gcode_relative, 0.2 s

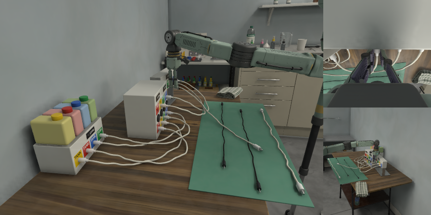R 819 -344 901, 0 0 -100, -46 -89 0, 14. Base. Camera 988 793 1229, -8 -92 -37, -99 10 -4

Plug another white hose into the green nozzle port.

G91 G1 X1.5 Y-0.8 Z0.6 A0.0 B0.0 C0.0 S0.0
